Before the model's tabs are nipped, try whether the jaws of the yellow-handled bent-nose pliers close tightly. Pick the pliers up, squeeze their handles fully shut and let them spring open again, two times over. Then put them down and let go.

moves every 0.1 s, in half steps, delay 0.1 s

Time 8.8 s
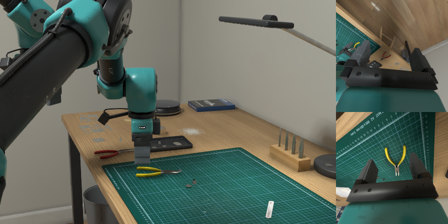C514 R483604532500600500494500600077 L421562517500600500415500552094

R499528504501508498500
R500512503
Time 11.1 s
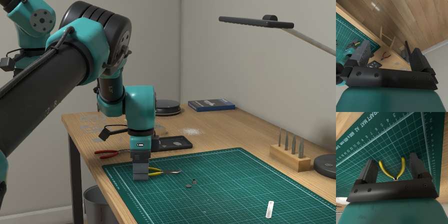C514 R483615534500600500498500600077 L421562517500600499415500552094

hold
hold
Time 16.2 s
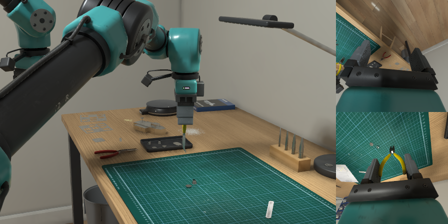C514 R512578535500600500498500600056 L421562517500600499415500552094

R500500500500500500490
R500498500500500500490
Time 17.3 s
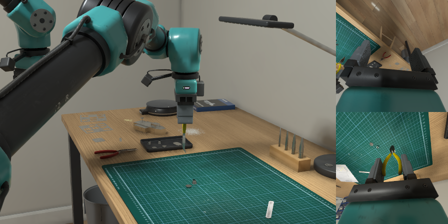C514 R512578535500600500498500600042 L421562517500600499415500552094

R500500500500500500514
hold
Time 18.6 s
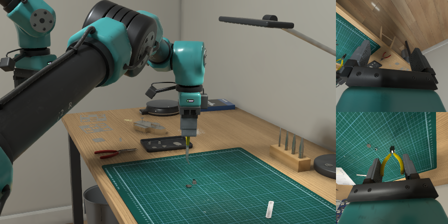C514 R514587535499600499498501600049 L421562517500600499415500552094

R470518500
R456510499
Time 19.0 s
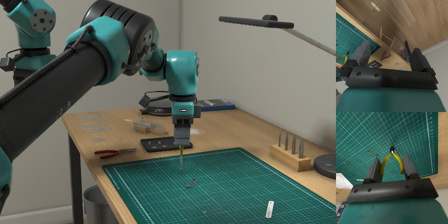C514 R510592534499600499498501600049 L421562517500600499415500552094

R438518498
R441528498
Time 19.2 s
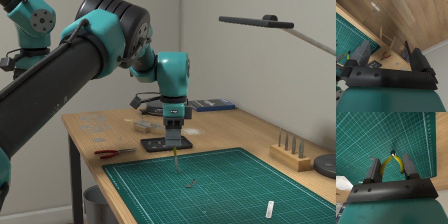C514 R504593534500600500498500600050 L421562517500600499415500552094

R446536498
R451544498
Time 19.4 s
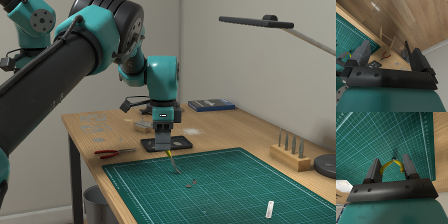C514 R497595534500600499498501600050 L421562517500600499415500552094

R456546499
R463550499
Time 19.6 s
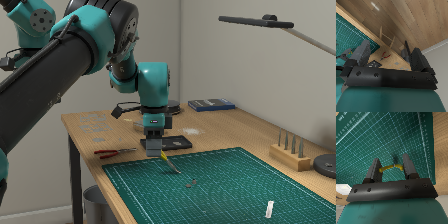C514 R490601534500600500498500600050 L421562517500600499415500552094

R474550498
R486540499
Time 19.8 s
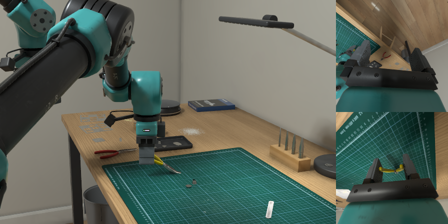C514 R486606534500600499498501600050 L421562517500600499415500552094

R490530500
R497520500
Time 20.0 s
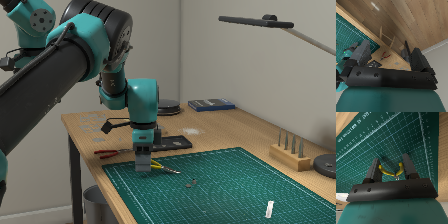C514 R484610534499600499498501600050 L421562517500600499415500552094

R500512500
hold
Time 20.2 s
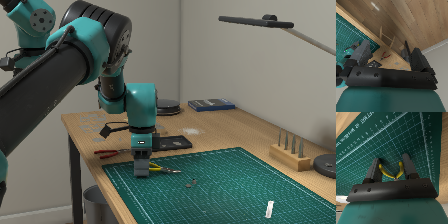C514 R484613534499600499498501600050 L421562517500600499415500552094

hold
hold
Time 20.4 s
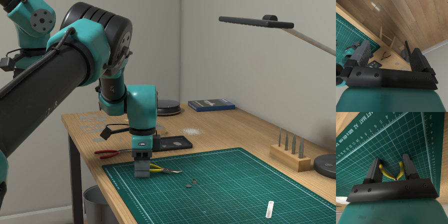C514 R484614534499600500498500600049 L421562517500600499415500552094

R500500500500500500527
hold
hold
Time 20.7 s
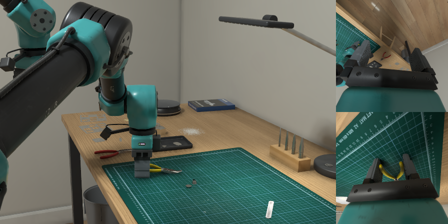C514 R484614534499600500498500600052 L421562517500600499415500552094

hold
hold
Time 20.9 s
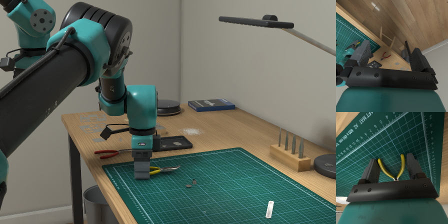C514 R484614534499600500498500600070 L421562517500600499415500552094

hold
R500492500
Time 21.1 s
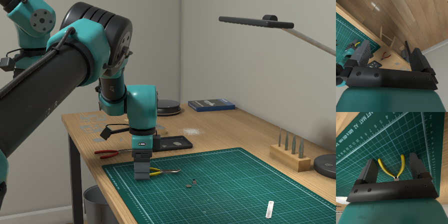C514 R484614534499600500498500600076 L421562517500600499415500552094

R500478500
R500458500
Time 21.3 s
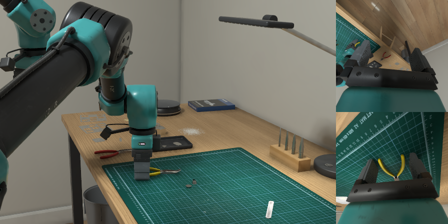C514 R484614534499600500498500600076 L421562517500600499415500552094

R500436500
R500422500
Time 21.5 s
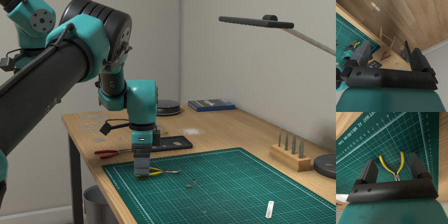C514 R484609534499600500498500600076 L421562517500600499415500552094

R500412500
R500416500
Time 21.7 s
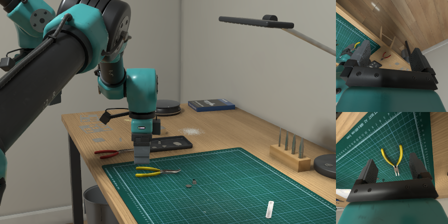C514 R484601534500600500498500600076 L421562517500600499415500552094

R500432500
R500448500
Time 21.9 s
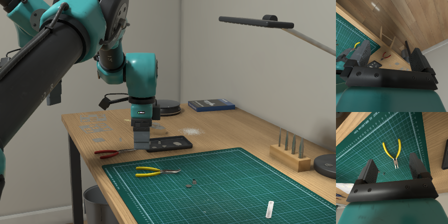C514 R484592534499600500498500600076 L421562517500600499415500552094

R500466500
R500480500
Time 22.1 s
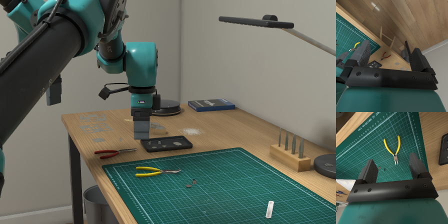C514 R484586533499600500498500600076 L421562517500600499415500552094

R500492500
hold
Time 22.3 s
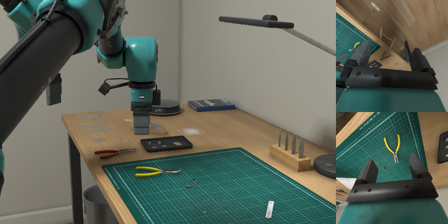C514 R484583533499600500498500600076 L421562517500600499415500552094

hold
hold
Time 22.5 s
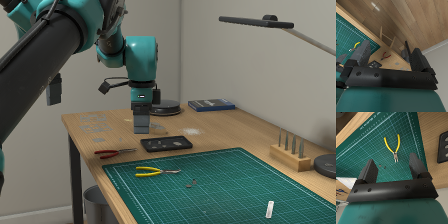C514 R484583533499600500498500600076 L421562517500600499415500552094

hold
hold
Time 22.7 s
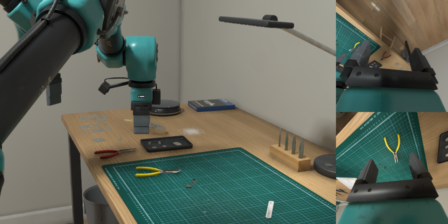C514 R484583533499600500498500600076 L421562517500600499415500552094

hold
hold
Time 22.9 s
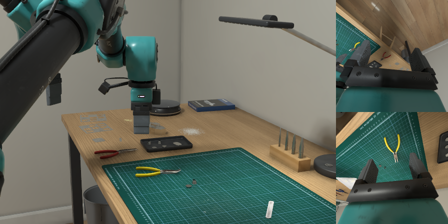C514 R484583533499600500498500600076 L421562517500600499415500552094

hold
hold
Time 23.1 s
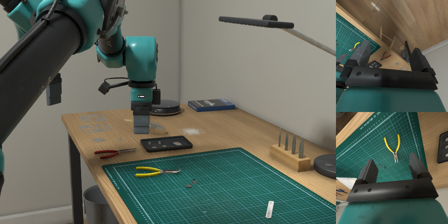C514 R484583533499600500498500600076 L421562517500600499415500552094

done
